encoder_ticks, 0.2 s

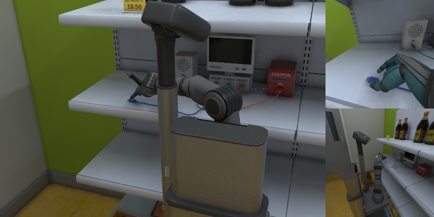R joints -66 4 -1 96 -46 31 118, 340 470 33, 9 76 -64, 99 -11 0, 16, tips 13 19 105, 13 60 105, 5 36 62. Torso joints 299. Base. Camera -855 -177 593, 83 37 -42, 39 -92 -4
1302,2097,2034,3145,1528,2398,3391,16,13,19,105,13,60,105,5,36,62,299,0,0,2048

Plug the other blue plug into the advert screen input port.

1299,2126,2029,3143,1493,2376,3433,14,13,22,105,13,57,105,5,37,61,299,0,0,2048
